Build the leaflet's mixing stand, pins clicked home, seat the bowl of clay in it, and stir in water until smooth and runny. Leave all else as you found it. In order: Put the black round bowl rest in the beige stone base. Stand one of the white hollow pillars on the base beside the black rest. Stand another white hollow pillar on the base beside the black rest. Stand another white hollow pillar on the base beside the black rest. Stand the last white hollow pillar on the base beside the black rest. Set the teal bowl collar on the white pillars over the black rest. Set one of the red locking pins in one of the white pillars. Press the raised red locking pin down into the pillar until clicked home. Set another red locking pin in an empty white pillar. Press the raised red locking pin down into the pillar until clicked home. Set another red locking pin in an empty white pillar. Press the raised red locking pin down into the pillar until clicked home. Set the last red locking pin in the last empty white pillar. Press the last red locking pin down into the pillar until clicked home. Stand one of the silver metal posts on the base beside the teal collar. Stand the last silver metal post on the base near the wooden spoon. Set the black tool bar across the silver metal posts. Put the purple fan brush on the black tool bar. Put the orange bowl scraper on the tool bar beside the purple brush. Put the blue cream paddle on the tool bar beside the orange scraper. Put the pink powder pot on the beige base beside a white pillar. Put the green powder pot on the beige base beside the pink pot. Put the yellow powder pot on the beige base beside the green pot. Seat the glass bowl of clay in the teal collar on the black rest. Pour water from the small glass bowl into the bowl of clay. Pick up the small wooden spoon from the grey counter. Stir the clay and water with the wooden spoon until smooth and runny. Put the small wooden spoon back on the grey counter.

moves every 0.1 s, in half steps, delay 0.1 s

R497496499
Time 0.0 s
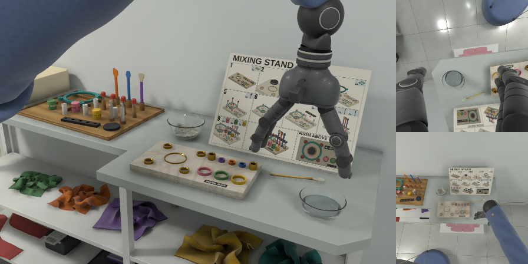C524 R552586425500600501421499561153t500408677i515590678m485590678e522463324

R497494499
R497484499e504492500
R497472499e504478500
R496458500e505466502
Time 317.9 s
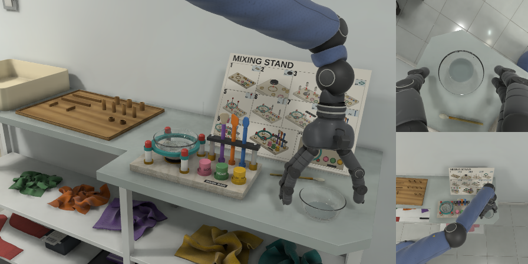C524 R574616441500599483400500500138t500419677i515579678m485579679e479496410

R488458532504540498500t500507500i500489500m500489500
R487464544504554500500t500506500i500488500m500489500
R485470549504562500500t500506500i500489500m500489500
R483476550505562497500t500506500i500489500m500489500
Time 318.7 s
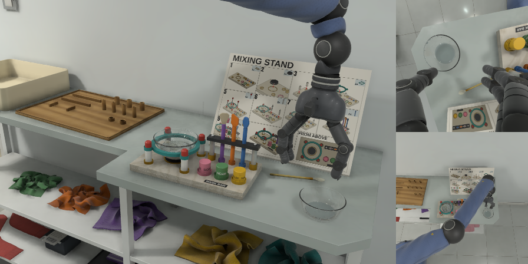C524 R569606461494600493431501573094t500437677i515552678m485554678e478495416

R474496554505564496500t500509500i500488490m500488493e500504509
R476500553504564494500t500509499i500487483m500488487
R475508551504564494500t500509499i500489486m500488484
R476514549503564492500t500510495i500490491m500489488e501514506
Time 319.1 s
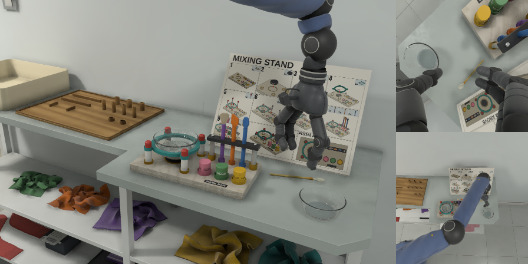C524 R564606472496600498471501596066t500447676i515535663m485537666e478495414

R477516546501562493500t500512489i500490497m500490494e501512511
R480514542502556495500t500513485i500488499m500490498e501520513
R485516534502544495500t500512487m500489500e502528510
R489522518501524497500t500510492i500495500m500495500e501528517
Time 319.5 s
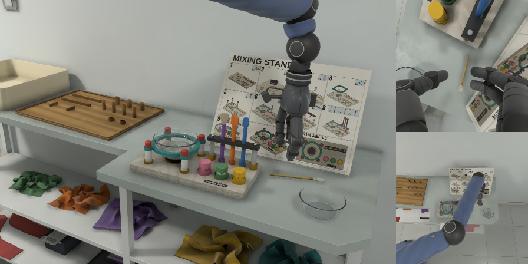C524 R561610481500600500511500599038t500464662i515522660m485525660e479497414

R491520509502510499500t500507497i500497501m500495500
R495508503t500506499
R496500500t500505500
Rt500508500
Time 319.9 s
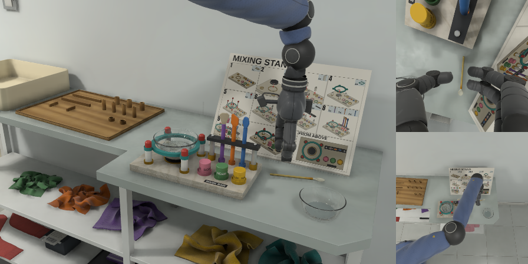C524 R561614482500600500515500599027t500471659i515520660m485520660e479499414

hold
Rt500502500
R497504499t500501499i500498499m500497499
R496518502i500499500m500499500
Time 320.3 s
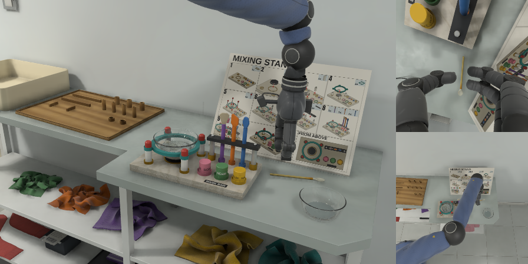C524 R561614482500600500515500599020t500477658i515519660m485520660e479499414

R495530503499502498500t500503499i500497499m500497499
R493532503t500502501i500501500m500501501
R495532503t500501501
R496536500500500500500
